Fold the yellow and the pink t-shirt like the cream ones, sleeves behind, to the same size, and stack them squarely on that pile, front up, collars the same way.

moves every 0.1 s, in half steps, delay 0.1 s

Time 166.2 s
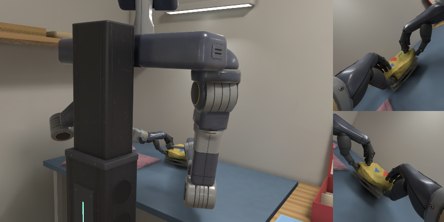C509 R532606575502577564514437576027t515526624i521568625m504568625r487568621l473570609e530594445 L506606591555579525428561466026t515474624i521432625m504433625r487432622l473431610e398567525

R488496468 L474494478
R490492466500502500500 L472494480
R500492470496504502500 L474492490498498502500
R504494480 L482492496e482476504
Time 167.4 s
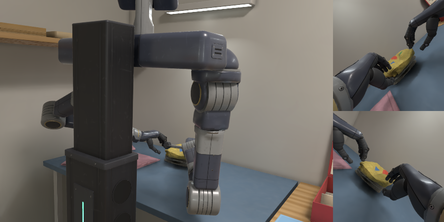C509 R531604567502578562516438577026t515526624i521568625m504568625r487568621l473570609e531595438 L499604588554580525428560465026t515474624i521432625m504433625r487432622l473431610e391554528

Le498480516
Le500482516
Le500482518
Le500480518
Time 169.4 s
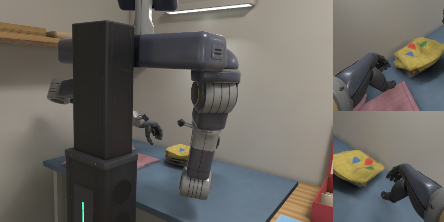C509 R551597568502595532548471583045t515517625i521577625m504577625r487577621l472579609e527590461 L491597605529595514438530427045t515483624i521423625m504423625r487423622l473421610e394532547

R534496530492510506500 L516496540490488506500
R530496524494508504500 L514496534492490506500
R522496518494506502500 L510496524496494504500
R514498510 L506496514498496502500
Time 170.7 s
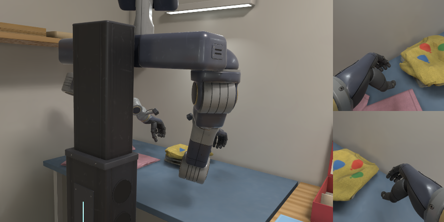C509 R559597576501597525555479581045t515517625i521577625m504577625r487577621l472579609e527585472 L495597616523597509444520419045t515483624i521423625m504423625r487423622l473421610e402527556

hold
R504500502500500502500t500498500i500503500m500503500r500503500l500503500 L504500504t500503500i500497500m500497500r500497500l500497500
R506504508500502506500t500495500i500506500m500506500r500506500l500504500 L510502510498498500500t500506500i500494500m500494500r500494500l500494500
R510508514498502508500r500505500l500504500 L516504516494496500500i500495500m500495500
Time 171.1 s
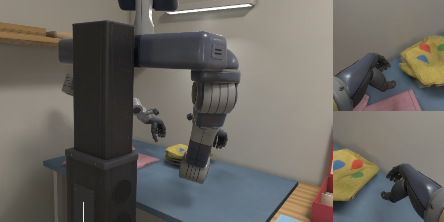C509 R560597576500597525556480580047t515516625i521578625m504578625r487579621l472581609e528584473 L496597616523597508445520419047t515484624i521422625m504422625r487421622l473419610e404527557

R514510518498500508500l500503500 L518506522492496500500
R514512520498500510500l500502500 L520508524492494500500e536484526
R514514518498502510500 L520510524492494498500
R512516516498502510500 L518514522492494498500
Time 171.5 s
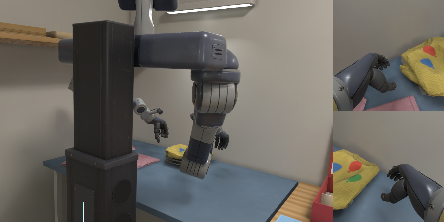C509 R562600581493597522558486580056t515512625i521582625m504583625r487583621l472585609e529581478 L500599622524597503448515416056t515489624i521418625m504418625r487417622l472415610e411524562

R510516516498502510500 L516514520492494498500
R508518514500500510500 L516516518492494498500
R504518510500500508500 L514518516492494500500
R504520508500502506500 L512520514492496500500
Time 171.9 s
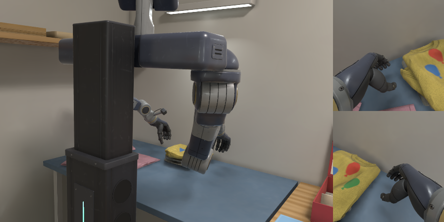C509 R564604585485597521559491580056t515512625i521582625m504583625r487583621l472585609e531578481 L504603626525597497452510413056t515489624i521418625m504418625r487417622l472415610e418527565

R504522508500502506500 L512522512494496498500
R502524508500500506500 L512524508496496498500
R500526508500500504500 L512526506496496498500
R500526506500502504500 L512528504496496498500e528520508
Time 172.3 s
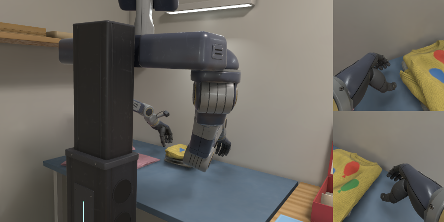C509 R564611588481596521560495580056t515512625i521582625m504583625r487583621l472585609e532577483 L507609630526596493455506411056t515489624i521418625m504418625r487417622l472415610e422532567

R500524504500502504500 L512528502496496498500
R500518500500502504500 L506520502
R498512500 L504514498498498500500
R496504500 L504506496
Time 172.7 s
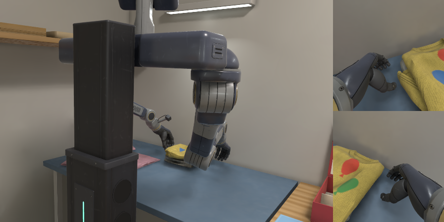C509 R564615589479596521561497579056t515512625i521582625m504583625r487583621l472585609e533576483 L508614630527596491457504410056t515489624i521418625m504418625r487417622l472415610e426535567

R494500500 L504500494
R492498502 L506498492
R492498504 L508496490
R490498506 L510496490
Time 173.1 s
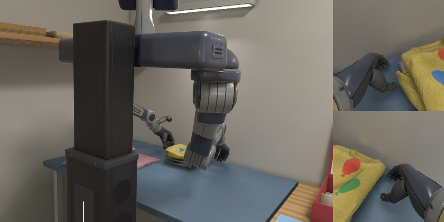C509 R563615590479596521561497579056t515512625i521582625m504583625r487583621l472585609e532576484 L510615630527596491457504410056t515489624i521418625m504418625r487417622l472415610e426535568

R490498506 L512498488
R490498506 L512498488
R488498506 L510496490
R488498506 L510496490
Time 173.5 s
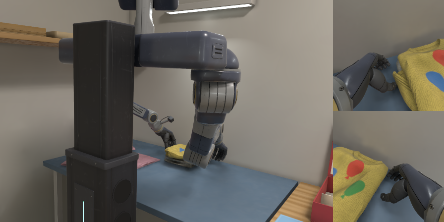C509 R560615592479596520561497579056t515512625i521582625m504583625r487583621l472585609e532575485 L512615628527596491457504410056t515489624i521418625m504418625r487417622l472415610e427535568

R490498506 L510498488
R490498506 L510498488
R488496504 L510496490
R488496504 L510496490e510496504
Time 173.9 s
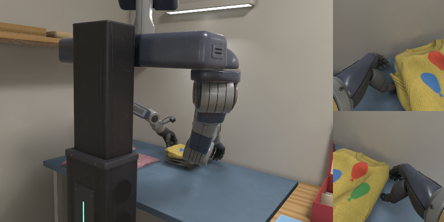C509 R558615593479596521561497579056t515512625i521582625m504583625r487583621l472585609e531574486 L514615626527596491457504410056t515489624i521418625m504418625r487417622l472415610e428534568

R490496506 L510496488e512494506
R490494506 L510494488
R490490506 L510492490
R490490504 L508490490t501500500
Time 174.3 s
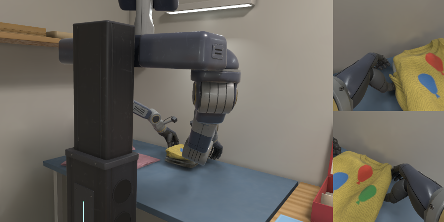C509 R555615595479596520561497579056t514512625i521582625m504583625r487583621l472585609e531573487 L516614625527596491457504410056t514489624i521418625m504418625r487417622l472415610e429533569

R490492504 L508490490
R492494502t503499500 L508492492t505500500
R492494502t505499500 L508494490
L508496490t508500501
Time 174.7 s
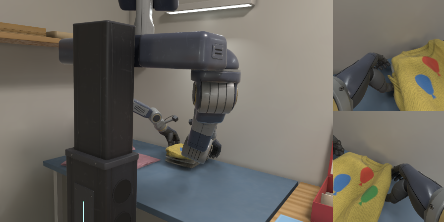C509 R554613596479596520561497579056t511512624i520583625m504583625r487583621l472585609e531572488 L517613624527596491457504410056t510489624i521417625m504418625r487417622l472415610e429532569

Rt506499500 Lt509500501
Rt507498500i502499500 Lt510500501
Rt508498500 Lt511499501
Lt512499501i501501501
R498494494t509499501 L504496496t513498500
R504490488t509499501 L498494500t514498500i501502500
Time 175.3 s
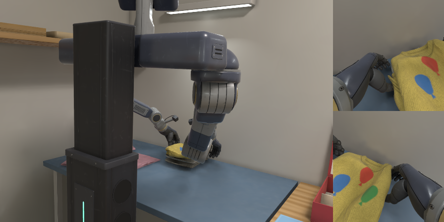C509 R555613596480596520561496579057t513511624i521582625m504583625r487583621l472585609e531572488 L516613624527596491457504410057t512489625i521417626m504418625r487417622l472415610e429532569

R510488482500498502500t509499501 L490492504498498496500i500501500
R516486476 L484490506t510500500
R518484472502500500500t504500500 L478490508t505500500i500499500
R518482470500500496500t497501500i499500500 L476488508500500500500t497501500e484496494
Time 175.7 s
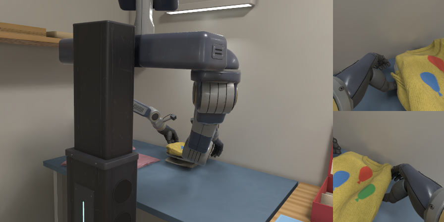C509 R557611592479596520561497579057t521510625i522582625m504583625r487583621l472585609e531575485 L514611626528595490457503410055t524488624i521418626m504418625r487417622l472415610e426532568

R514482468498500492500t494501500 L480484504504504500500t492501500e486492496
R510480468500500490500 L480484500508506500500t492501500
R506482466500502490500 L480482496508506502500
R502480464498502490500 L480480494508506502500
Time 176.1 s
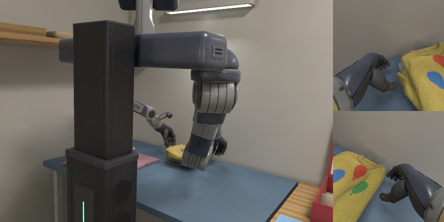C509 R560607586485597520561493579056t516511625i521582625m504583625r487583621l472585609e530579480 L509609627528596493454507411056t517489624i521418626m504418625r487417622l472415610e422530567

R498478462500500488500t499500500 L480478490510508502500t499500500
R496480460500500488500 L480478488510508502500
R492480460498500490500 L480476486508506502500
R490480460498502490500 L480474484508506502500
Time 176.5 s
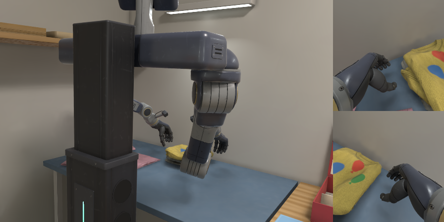C509 R560602578493598520560488579056t515511625i521582625m504583625r487583621l472585609e528583474 L504604626526596498449512415056t515489624i521418626m504418625r487417622l472415610e416527565

R488480460498502490500e486514476 L482476482508506502500e478480490
R486482462500500490500e486512478 L484476480508506500500e480480490
R488486470500500492500 L488480482506506500500
R490490480 L492486488504504502500
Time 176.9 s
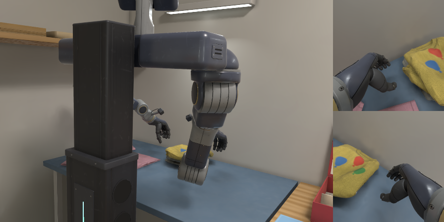C509 R558598570501598520560483578056t515511625i521582625m504583625r487583621l472585609e526586468 L500599623525597503446517418056t515489624i521418626m504418625r487417622l472415610e411523562

R494494490 L498492492
hold
hold
B501501500
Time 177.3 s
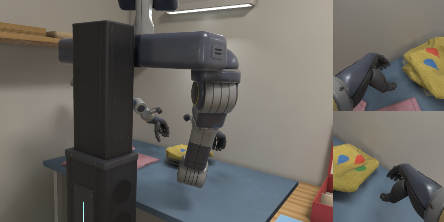C509 R557598568502598520560483578056t515511625i521582625m504583625r487583621l472585609e526587468 L499598622525597503444517419056t515489624i521418626m504418625r487417622l472415610e410522561

B506508500
B514520499
B520529499
R496502508498500498500 B521530499
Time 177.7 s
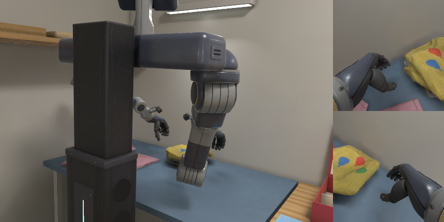C509 R555597573502598520560483578056t515511625i521582625m504583625r487583621l472585609e523586477 L498597627524597504444517419056t515489624i521418626m504418625r487417622l472415610e408522571

B516522500
R500496492 B507509500
hold
hold
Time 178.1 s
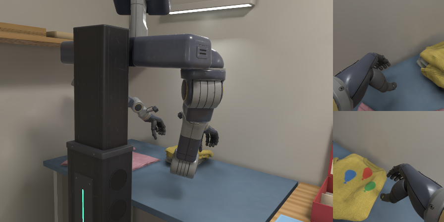C509 R551598585503598519560483578056t515511625i521582625m504583625r487583621l472585609e521587483 L494599639525597503444516419056t515489624i521418626m504418625r487417622l472415610e405522577

R502498494
hold
hold
hold
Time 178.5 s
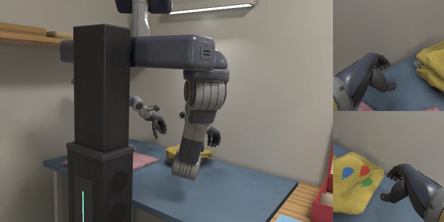C509 R552598583503598519560483578056t515511625i521582625m504583625r487583621l472585609e521586483 L495598637525597503444517419056t515489624i521418626m504418625r487417622l472415610e406522577

hold
hold
hold
R502498504t500504500i500495500m500495500r500495500l500494500 L506498496t500495500i500505500m500505500r500505500l500503500
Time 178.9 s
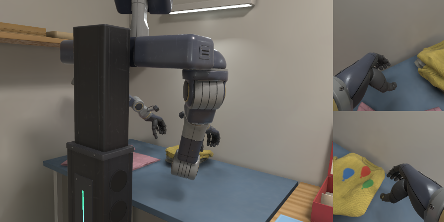C509 R552597583503598519560483578056t515511625i521582625m504583625r487583621l472585609e521586483 L495598637525597503444517419056t515489624i521418626m504418625r487417622l472415610e406522577

R502498510500500502500t500511500i500488500m500488500r500488500l500487500 L514498492t500488500i500512500m500512500r500512500l500510500
R504496512500500504500t500511500i500488500m500488500r500488500 L522498486498502500500t500488500i500512500m500512500r500512500l500510499
R506496514500500504500t500510500i500495500m500495500r500495500l500495500 L530496484496502500500t500496499i499502499m500501499r500506500
R508496518502500504500t500504500i500497500m500497500r500497500l500498500 L534494482496502500500t501485497i499508498m500504499r500503500l500505500
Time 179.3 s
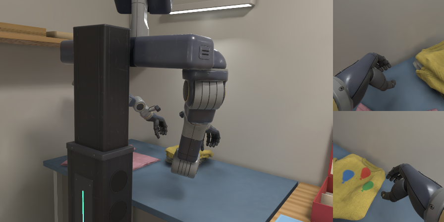C509 R553597586501598519560484578036t515521625i521571625m504571625r487572621l472573609e521585486 L499598635525597502443516419034t515478624i521429626m504429625r487428622l473425609e408523578

R508496522502498506500t500501499m500499500 L536494480t499500500i500502500m500501500
R508498522500498506500t500507498i500494499m500496499 L538496482498502500500t500490498i500508499m500505499
R508496522500500506500t500501500i500499500m500499500 L538496484496502500500t499504502i500499501m500501501e532498516
R506498520500500506500i500501500 L538496484496502500500t500494499i500503499m500501500e534496516
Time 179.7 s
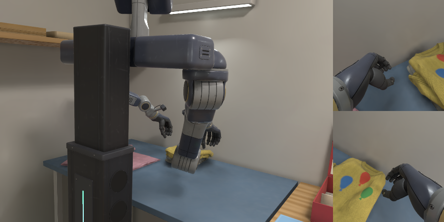C509 R554597591497598519560487579027t515526624i521567625m504569625r487570621l472572609e522582492 L507597632525597499442514420024t515471623i521434625m504431624r487430622l472428610e413524581

R508498520502500506500 L538496484496502500500t500505501i500497501m500500501e532502514
R508498518502500506500 L536498484496502500500e528502512
R508498518500500506500 L536498484498502500500
R508496518500500506500 L536496486498502500500
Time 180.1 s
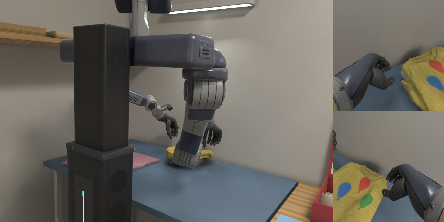C509 R556597597491598519561490579030t515524625i521569625m504569625r487570621l472572609e523579496 L516597629524597495441511420029t515475624i521431626m504431625r487430622l472428610e419524584

R508498516502500506500 L536496488496502500500
R508502516502500506500 L534498488496502500500
R508504516502500506500 L534500488496502500500
R508508514502500506500 L534508490496502500500
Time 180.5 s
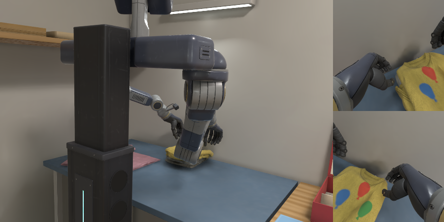C509 R557597601487597520561492579030t515524625i521570625m504569625r487570621l472572609e525576500 L523597627524597492440509421029t515476624i521431626m504431625r487430622l472428610e425525586

R508514512502498506500 L534514490496502500500e536510508
R506516512502498506500 L530516492496500500500e532510506
R506516510502500504500 L526518494496500498500e528516504
R504512504500500504500 L518514494e524514504
